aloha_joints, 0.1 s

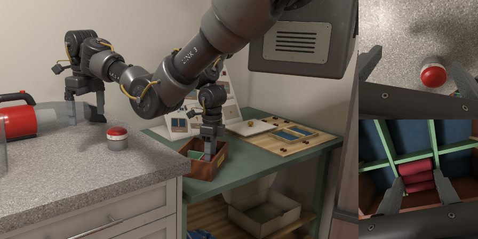R joints 62 30 -112 105 -60 -33 -23, 357 -209 831, 0 0 -100, 8 -100 0, 49. L joints 42 -12 -10 70 -5 -113 20, 626 97 1019, 0 0 -100, 0 -100 0, 110. Torso joints 904. Base. Camera -72 866 1339, 43 -84 -31, -89 -46 1
[0.732, -0.205, -0.170, 1.216, -0.093, -1.972, 0.348, 1.00, 1.081, 0.524, -1.952, 1.840, -1.052, -0.570, -0.407, 0.44, 0.904, 0.000, 0.000, 0.000]

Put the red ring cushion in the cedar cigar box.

[0.732, -0.205, -0.170, 1.216, -0.092, -1.972, 0.348, 1.00, 1.081, 0.523, -1.951, 1.838, -1.051, -0.569, -0.409, 0.49, 0.904, 0.000, 0.000, 0.000]
